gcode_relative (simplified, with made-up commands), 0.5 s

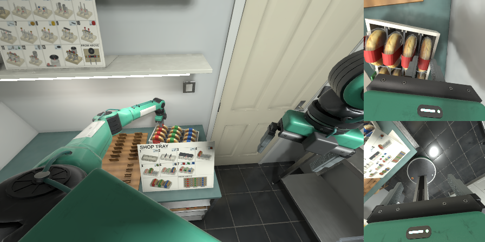R 403 -131 525, 0 0 -100, 0 -100 0, 110. L 695 494 102, 0 -1 -100, 97 26 0, 31. Base. Head 26 43. Camera 131 38 809, 65 32 -68, 44 -90 0

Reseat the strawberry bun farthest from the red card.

T2 G91 G1 X0.1 Y0.0 Z-14.4
